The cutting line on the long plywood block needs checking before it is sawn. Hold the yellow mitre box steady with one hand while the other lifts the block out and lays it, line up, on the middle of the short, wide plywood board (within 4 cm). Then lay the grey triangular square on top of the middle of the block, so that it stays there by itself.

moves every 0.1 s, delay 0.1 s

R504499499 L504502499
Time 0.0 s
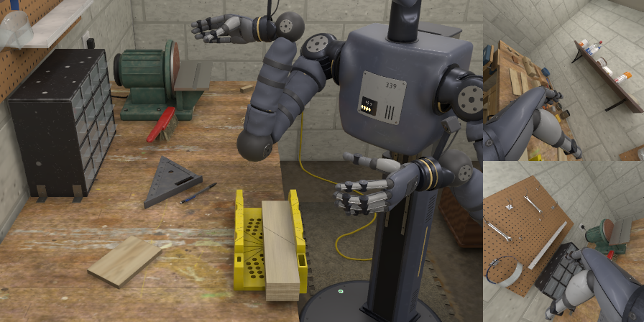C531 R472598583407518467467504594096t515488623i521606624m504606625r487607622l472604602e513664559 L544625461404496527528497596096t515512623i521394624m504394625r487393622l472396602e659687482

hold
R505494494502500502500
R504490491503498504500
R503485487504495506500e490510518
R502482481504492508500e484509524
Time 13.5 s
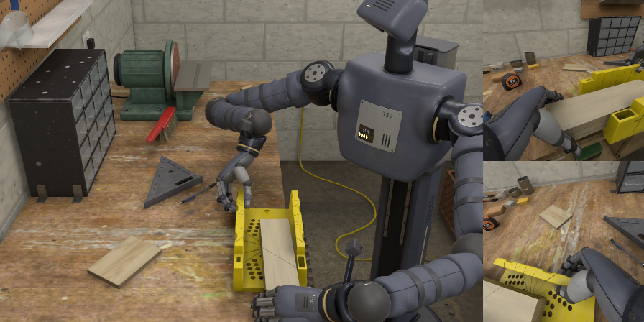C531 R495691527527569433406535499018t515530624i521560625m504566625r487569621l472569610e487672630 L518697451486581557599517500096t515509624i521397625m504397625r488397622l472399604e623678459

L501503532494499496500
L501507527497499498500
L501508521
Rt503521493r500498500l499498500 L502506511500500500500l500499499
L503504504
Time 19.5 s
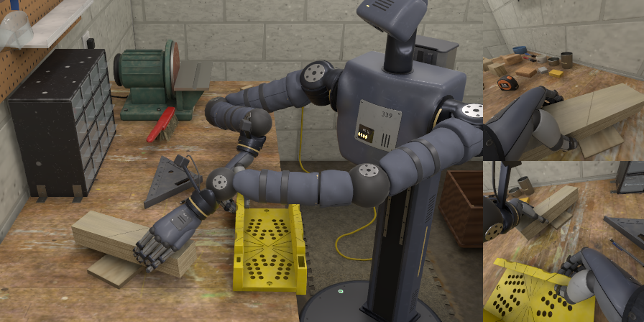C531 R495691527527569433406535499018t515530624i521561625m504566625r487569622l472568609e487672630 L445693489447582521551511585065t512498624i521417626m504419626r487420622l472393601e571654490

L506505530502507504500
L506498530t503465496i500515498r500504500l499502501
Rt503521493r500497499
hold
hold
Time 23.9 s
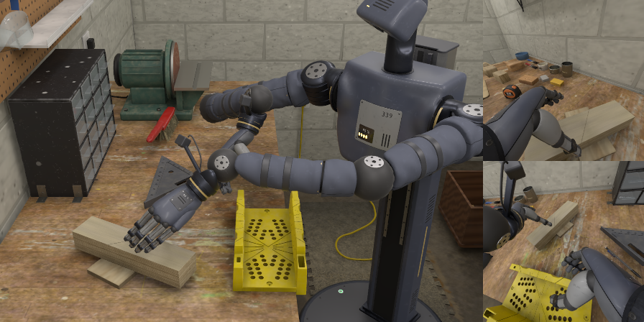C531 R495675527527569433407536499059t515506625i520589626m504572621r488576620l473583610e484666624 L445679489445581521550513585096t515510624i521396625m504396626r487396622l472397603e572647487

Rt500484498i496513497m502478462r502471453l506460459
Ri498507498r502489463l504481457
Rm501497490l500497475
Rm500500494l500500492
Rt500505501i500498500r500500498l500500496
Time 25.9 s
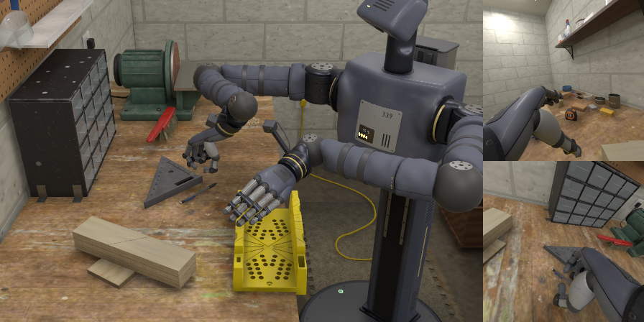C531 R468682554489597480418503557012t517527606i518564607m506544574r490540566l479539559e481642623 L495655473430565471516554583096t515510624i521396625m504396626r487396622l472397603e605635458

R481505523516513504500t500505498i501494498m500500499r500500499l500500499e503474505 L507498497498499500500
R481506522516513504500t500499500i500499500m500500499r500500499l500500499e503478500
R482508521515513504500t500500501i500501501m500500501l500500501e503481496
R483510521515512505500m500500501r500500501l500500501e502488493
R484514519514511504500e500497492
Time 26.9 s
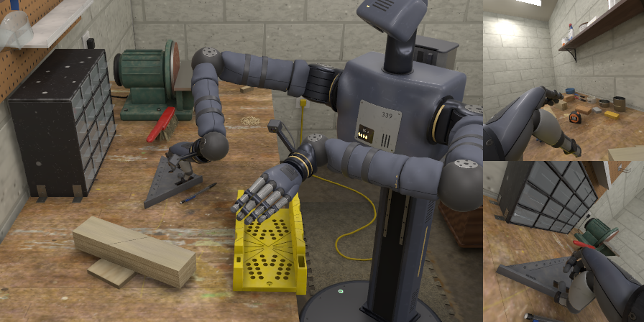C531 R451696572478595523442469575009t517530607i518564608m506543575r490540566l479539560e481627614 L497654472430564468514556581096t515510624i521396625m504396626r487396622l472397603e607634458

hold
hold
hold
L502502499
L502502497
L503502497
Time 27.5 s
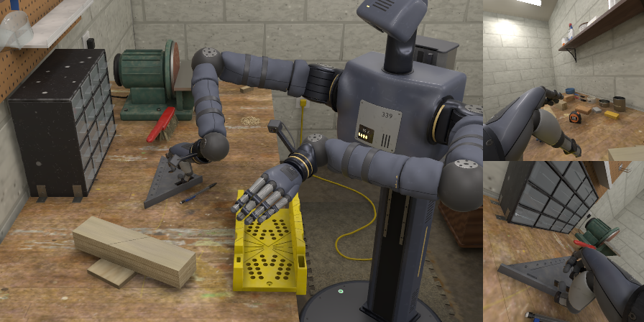C531 R451696572478595522442469575009t517530607i518564608m506543575r490540566l479539560e481628614 L497654472430564468514556582096t515510624i521396625m504396626r487396622l472397603e607634458

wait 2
L502501499
R503502499
R503507499
R504513499
R504517499
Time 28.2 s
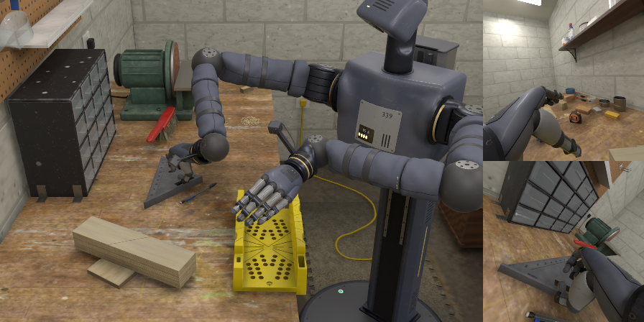C531 R451697572478595522442469575009t517530607i518564608m506543575r490540566l479539560e481628614 L497655471430564468514556582096t515510624i521396625m504396626r487396622l472397603e607634457

R503518500
R503519500
R503518499
R504517499
R504515500
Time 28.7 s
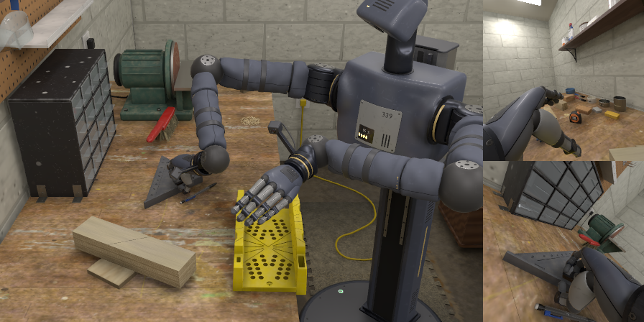C531 R451706572478595522442469575009t517530607i518564608m506543575r490540566l479539560e480633612 L497655471430564468514556582096t515510624i521396625m504396626r487396622l472397603e607634457

R503510500
R503506499
hold
Ri499499501
Rt500502500
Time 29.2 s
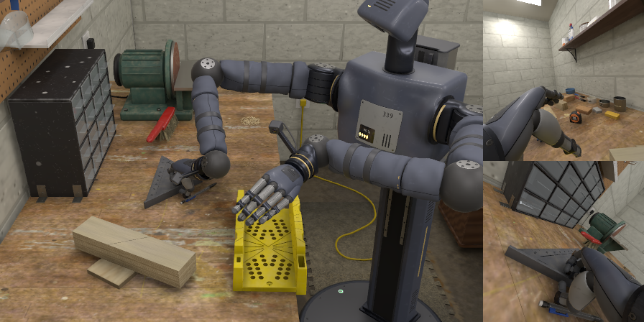C531 R452709572478595522442469575008t517530606i518565607m506543575r490540566l479539560e480634611 L498654471430564468514556581096t515510624i521396625m504396626r487396622l472397603e607634457

R503506500t500505500i500496501
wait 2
Rt500497500
Ri500496501
Rt500500499i500499500
Rt501508496i501493498m500500498r500500498l500500498
Rt502515493i502487495m500500497r500500497l501500497
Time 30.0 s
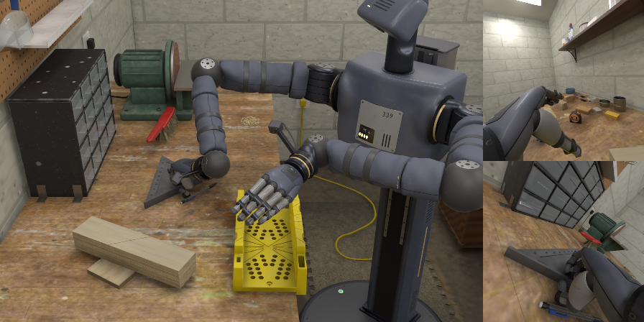C531 R451709572478595522442469575006t517532606i518564606m506543574r490540566l478539560e480634611 L497654471430564468514556581096t515510624i521396625m504396626r487396622l472397603e607634457

Rt502517491i503485493m500500497r500500497
Rt502514492i502490496m500500497r500500497l501501497
Rt502513493i502491497m500500497r500500497
R502504500i501490497m500500497r500500497l501500498
R502498499t502512494i501489497m500500497r500500497l500500498
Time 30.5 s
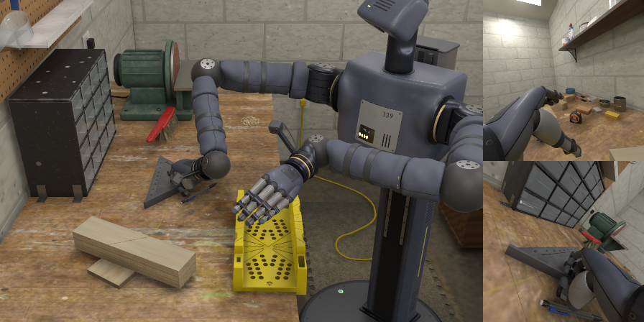C531 R452709572478595522442469575000t518539604i521557603m506543569r490540561l479540555e480635611 L498654471430564468514556581096t515510624i521396625m504396626r487396622l472397603e607634457

R502491499t502513493i500488496m500500497l500500498
R503481500500501499500t502514493i500487494m500500497r500501497l500500498e501492510
R506473499499501499500t502515492i497487492m500500497l500501498e502488511
R509468499497502497500i500485491
R511465498496502496500
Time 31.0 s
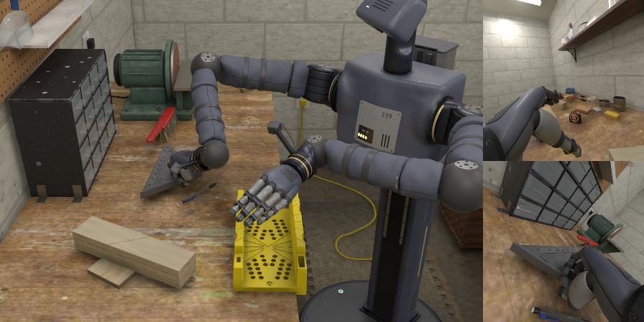C531 R452700572480596521442471576000t516540605i519556607m507544565r490541558l479540552e481630613 L497655471430564468514556581096t515510624i521396625m504396626r487396622l472397603e607634457

R511463496495501495500t505516491i504485490m500501499r500501499l500501499
R511464494496500495500e504486515
R508472491498496496500
R505482487499490498500i504485488m500501499r499501499
R502493483500486500500
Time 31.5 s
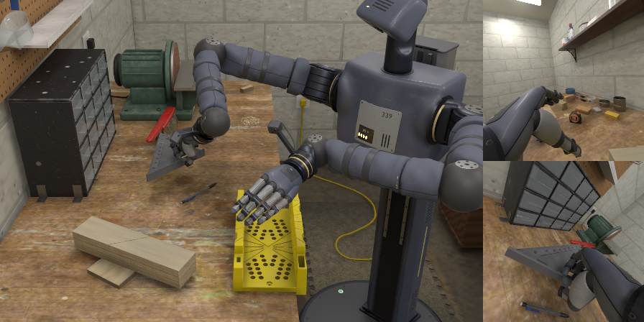C531 R456684569487598513437482576000t516540606i519556608m507544563r490542556l478542551e483622619 L497655471430564468514556581096t515510624i521396625m504396626r487396622l472397603e607634457

R499499480499485500500
R498501481500485500500
R498501482500485500500
R499501482500485500500
R500500482499485500500
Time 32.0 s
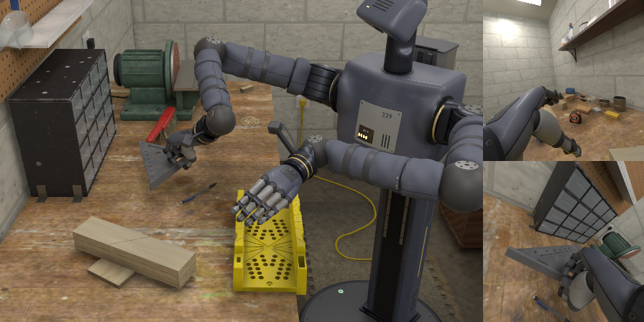C531 R454683560484598510419482556000t516540606i519556608m507545562r490542556l478542551e483621617 L497655471430564468514556582096t515510624i521396625m504396626r487396622l472397603e607634457

R500500481499485501500e499504508
R499500482500485501500t506515491r500501500e499504508
R499500482500485500500e499505507
R499500482500486500500
R499500482499486500500
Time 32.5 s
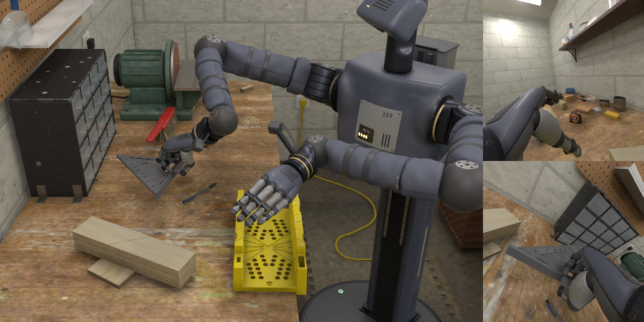C531 R451683551482598505407481532000t517539606i519556607m507545562r490543556l478542551e483620617 L497655471430564468514556582096t515510624i521396625m504396626r487396622l472397603e607634457

R499500482499485500500
R499500482499485500500t503515492i504484487
R498500482500485501500
R498500482500485501500
R499500482500485500500e499507510
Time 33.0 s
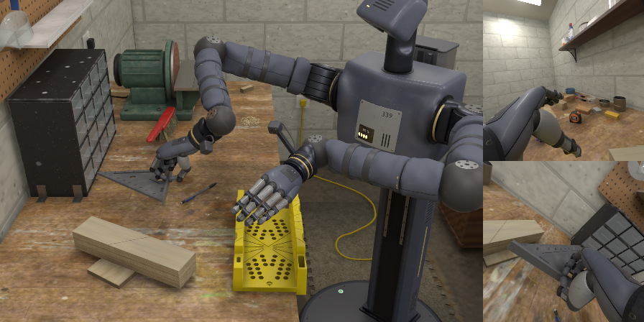C531 R449683541481598500402481505000t518539606i519556607m507545562r490543556l478542551e483620617 L497655471430564468514556582096t515510624i521396625m504396626r487396622l472397603e607634457

R499500482499485500500e499507510
R499499482499485500500
R498500483500485500500
R498500483500485500500
R499500482499485500500
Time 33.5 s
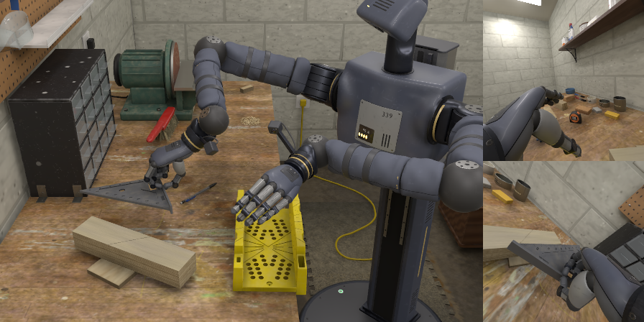C531 R447683532482598495404481478000t518539606i519556607m507545562r490543556l478542551e483621618 L497655471430564468514556581096t515510624i521396625m504396626r487396622l472397603e607634457

R499499482499485500500
R499500482500485501500
R499500483500485501500e498508502
R499500482499485500500t503514493i504484486e498508501
R499500482499486500500e498508500
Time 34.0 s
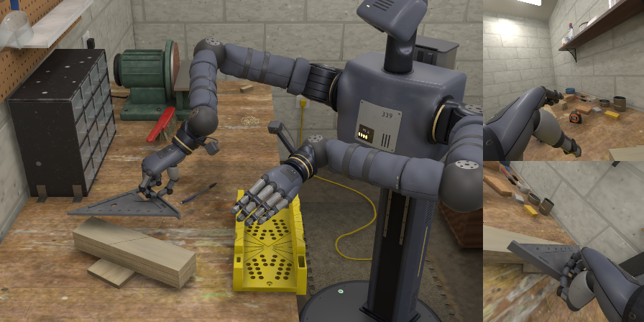C531 R444683523484598490414481453000t518539606i519556607m507545562r490543556l478542551e483622618 L497655471430564468514556582096t515510624i521396625m504396626r487396622l472397603e607634457

R499501483500485500500
R499501483500485500500
R500501483500486500500
R501503485500487500500
R502509489500490500500
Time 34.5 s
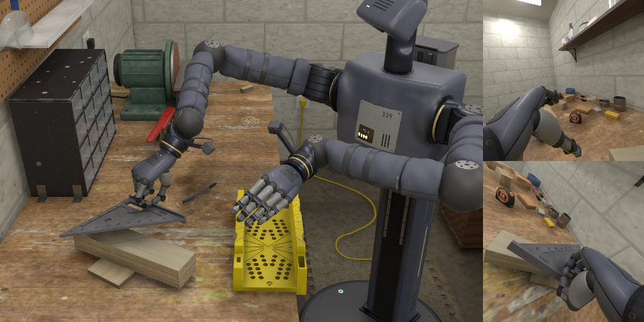C531 R442683514487598486429481432000t518539606i519556607m507545562r490543556l478542551e482623615 L497655471430564468514556582096t515510624i521396625m504396626r487396622l472397603e607634457

R503514493500494499500
R504512497500497499500
hold
R505502500t503514494i504484485
hold
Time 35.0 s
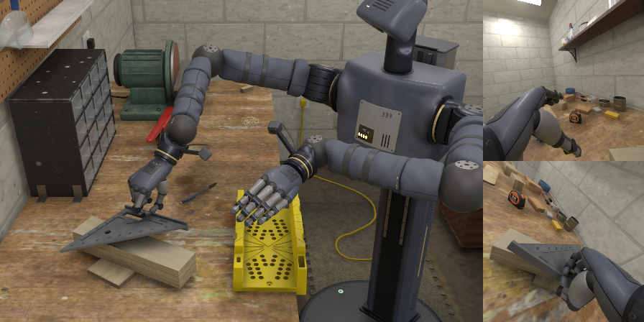C531 R441687511489598484435481426000t518539606i519556607m507545562r490543556l478542551e482625613 L497655471430564468514556582096t515510624i521396625m504396626r487396622l472397603e607634457

hold
hold
R504501501
R504501502
hold
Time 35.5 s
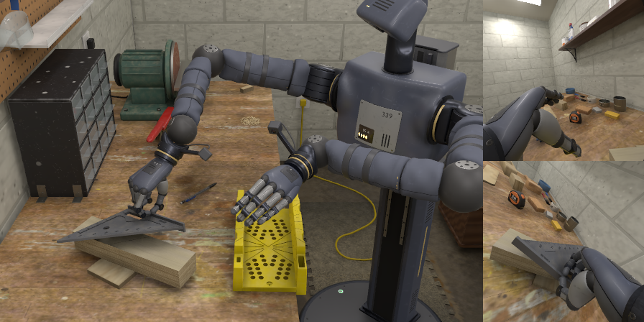C531 R441687511489598484435481426000t519539608i519555606m507545562r490543556l478542551e482625613 L497655471430564468514556582096t515510624i521396625m504396626r487396622l472397603e607634457

hold
hold
R505501500503497501500
R505501500506495501500t501515491
R504502500508494502500
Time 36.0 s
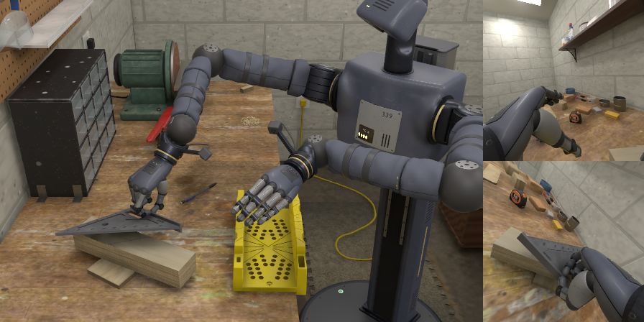C531 R441687511489598487437482424000t519539608i519555606m507545562r490543556l478542551e482625613 L497655471430564468514556582096t515510624i521396625m504396626r487396622l472397603e607634457

R504502500510493502500
R505503500511492502500
R505503500510492502500
R505504500509493502500e499506488
R504506500509494502500
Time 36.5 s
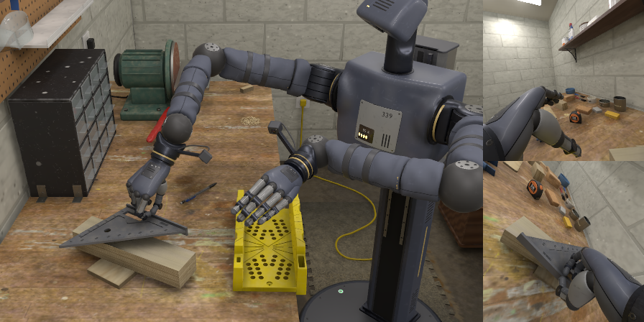C531 R441688512486599502448494415000t519539608i519555606m507545562r490543556l478542551e482622608 L497655471430564468514556582096t515510624i521396625m504396626r487396622l472397603e607634457

R504509500
R505512500502498500500
R505509501
hold
hold
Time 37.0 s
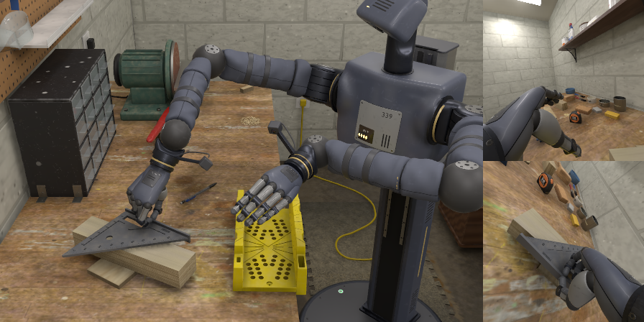C531 R441692512485599508453499412000t519539608i519555606m507545562r490543556l478542551e483623605 L497655471430564468514556581096t515510624i521396625m504396626r487396622l472397603e607634457

hold
Rt500511494i503488491
Rt500504498i501496497
R504501500t500499500i500501500
Rt500498500i500502500
Rt500496500i499504500
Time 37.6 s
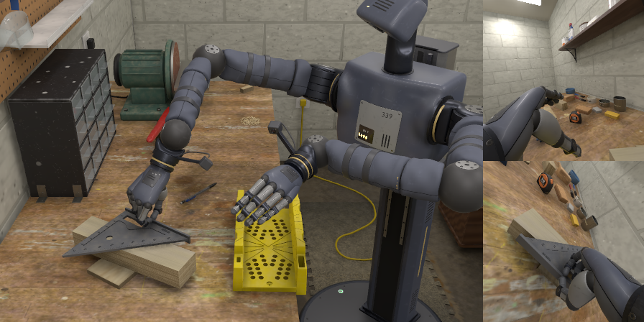C531 R441692512485599508452499412000t519538608i519555606m507545562r490543556l478542551e483623605 L497655471430564468514556582096t515510624i521396625m504396626r487396622l472397603e607634457

Rt500495500i499504500
Rt499491500i499508501m500499505r500498503l500498504
Rm500498507r500497504l500499503
Ri499505501m500499508r500498506l501498506
Rt499499499m500500506
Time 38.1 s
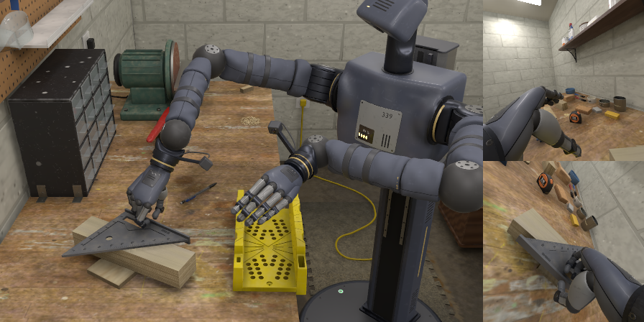C531 R441692512485599507452499412009t519529608i518564607m507544567r490541559l478540554e483623605 L497655471430564468514556582096t515510624i521396625m504396626r487396622l472397603e607634457

Ri500501501m500500504l500500503
Rm500500503r500500502l500500502
Rr500500502
Rr500500502
Rr500500502l501500501
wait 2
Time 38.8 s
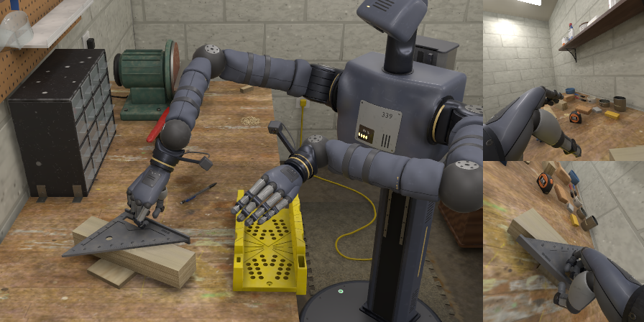C531 R441692512485599507452499412011t518528607i518566608m507544574r490540566l479539559e483623605 L497655471430564468514556582096t515510624i521396625m504396626r487396622l472397603e607634457

hold
R504499500
R504490500
R505479500
R507471502500500501500
R510467505499500501500e500496510
R518467513497500503500
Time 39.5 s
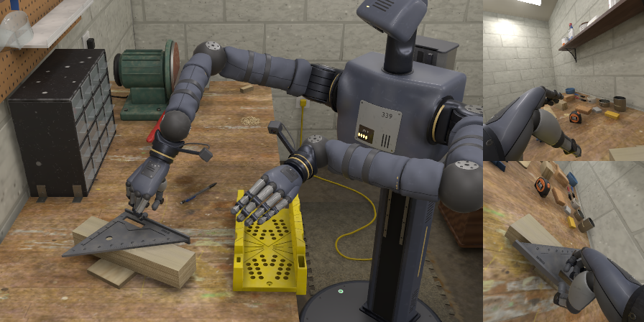C531 R441685513484598507452499412011t518528607i518566608m507544574r490540566l479539560e483620607 L497655471430564468514556582096t515510624i521396625m504396626r487396622l472397603e607634457

R526468521496500505500
R533470527495500507500
R535471528494500507500
R535474527494500507500e505508544
R533477524495500506500e506509540
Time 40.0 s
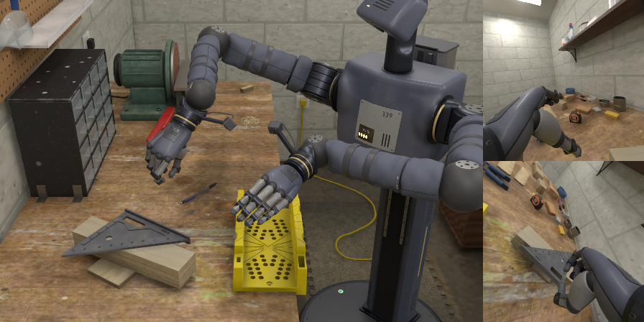C531 R453667523474596498453486413011t518528607i518566608m507544574r490540566l479539560e486614624 L497655471430564468514556581096t515510624i521396625m504396626r487396622l472397603e607634457

R527483519496500504500e505511532
R520488513498500503500e503512525 L502501499
R512494506e501511516
R506499501500500500500e500510510
hold
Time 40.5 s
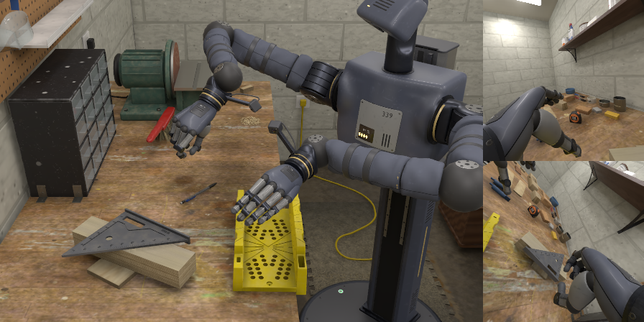C531 R463659533466594492455476414011t518528607i518566608m507544574r490540566l479539560e489615636 L497655471430564468514556581096t515510624i521396625m504396626r487396622l472397603e607634457

hold
R504500498
hold
hold
R503501499
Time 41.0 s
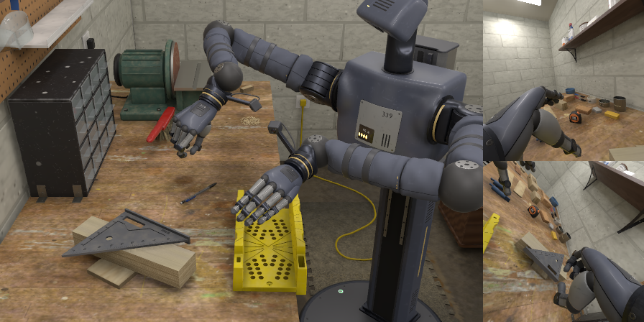C531 R463659533466594491454475414011t518528607i518566608m507544574r490540566l479539560e489614636 L497655471430564468514556581096t515510624i521396625m504396626r487396622l472397603e607634457

hold
hold
hold
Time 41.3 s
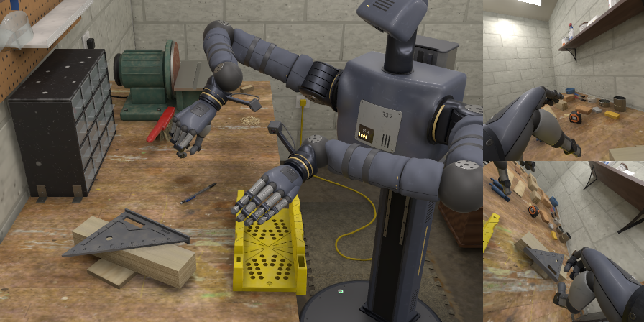C531 R463659533466594491454475414011t518528607i518566608m507544574r490540566l479539560e489615637 L497655471430564468514556582096t515510624i521396625m504396626r487396622l472397603e607634457

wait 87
R504500498
hold
hold
hold
hold
hold
hold
hold
hold
hold
hold
hold
hold
hold
hold
hold
hold
hold
hold
hold
hold
hold
hold
hold
hold
hold
hold
hold
hold
hold
hold
hold
hold
hold
hold
hold
hold
hold
hold
hold
hold
hold
hold
hold
hold
hold
hold
hold
hold
hold
hold
hold
hold
hold
hold
hold
hold
hold
done
